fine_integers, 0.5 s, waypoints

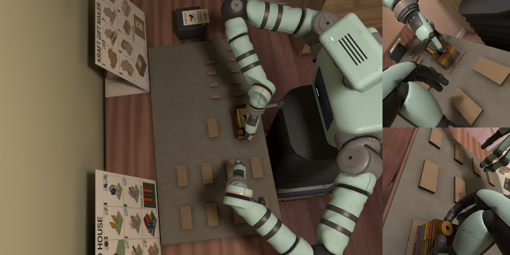R 345 24 69, -5 -10 -99, 48 87 -11, 11, tips 13 23 90, 15 54 92, 6 38 53. L 424 202 114, 0 0 -100, 20 98 0, 71, tips 13 2 104, 18 -81 105, 3 -81 105. Base. Camera 561 431 1248, 1 -36 -93, -99 11 -5
34548,2422,6927,-7778,-30153,1649,1087,1327,2252,9018,1532,5413,9200,561,3786,5290,42396,20201,11369,-3148,-31250,27,7055,1283,242,10412,1788,-8065,10518,320,-8080,10531,0,0,0

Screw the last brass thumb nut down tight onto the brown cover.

34630,2675,6960,8479,-30522,1601,1109,1424,2326,9019,1430,5574,9105,560,3749,5923,42412,20246,11356,-3151,-31248,26,7102,1295,284,10409,1784,-8086,10515,327,-8127,10526,8,11,2
